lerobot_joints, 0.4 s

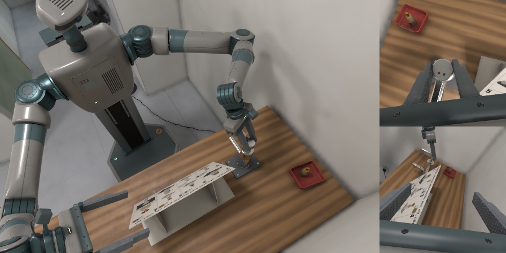R joints 73 33 -29 83 -74 88 -52, 693 -136 445, 12 88 -47, 96 2 28, 128. L joints 83 55 -74 112 -116 92 69, 674 347 229, 45 12 -88, 27 -96 0, 41. Torso joints 723. Base. Camera 905 -41 1078, -45 25 -86, 59 81 -8
{"right_j1.pos": 73.1, "right_j2.pos": 33.0, "right_j3.pos": -29.5, "right_j4.pos": 83.1, "right_j5.pos": -74.1, "right_j6.pos": 88.0, "right_j7.pos": -52.0, "right_grip.pos": 100, "left_j1.pos": 83.3, "left_j2.pos": 54.7, "left_j3.pos": -74.0, "left_j4.pos": 111.5, "left_j5.pos": -116.3, "left_j6.pos": 91.5, "left_j7.pos": 68.9, "left_grip.pos": 32, "t1.pos": 723.2, "forward.pos": 0.0, "left.pos": 0.0, "turn_left.pos": 0.0}

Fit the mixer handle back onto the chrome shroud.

{"right_j1.pos": 73.1, "right_j2.pos": 33.0, "right_j3.pos": -29.5, "right_j4.pos": 83.1, "right_j5.pos": -74.1, "right_j6.pos": 88.0, "right_j7.pos": -52.0, "right_grip.pos": 100, "left_j1.pos": 81.5, "left_j2.pos": 55.0, "left_j3.pos": -76.4, "left_j4.pos": 111.8, "left_j5.pos": -118.5, "left_j6.pos": 88.6, "left_j7.pos": 70.1, "left_grip.pos": 24, "t1.pos": 723.2, "forward.pos": 0.0, "left.pos": -0.1, "turn_left.pos": 0.0}
